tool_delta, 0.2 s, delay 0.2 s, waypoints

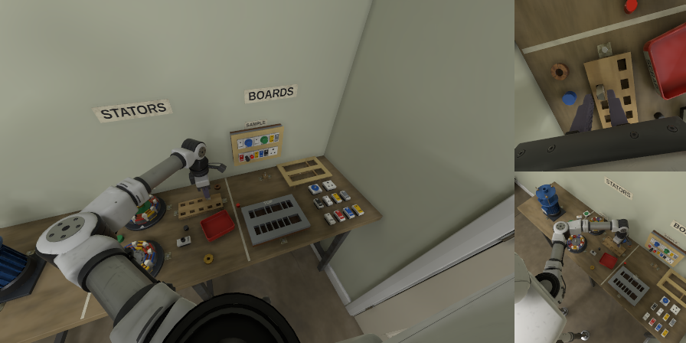R -215 587 499, 0 100 0, 31 0 -95, 24. Base. Camera 641, 0 68 73, 100 0 0

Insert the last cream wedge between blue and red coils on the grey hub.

R500500507500500501500 B500500500
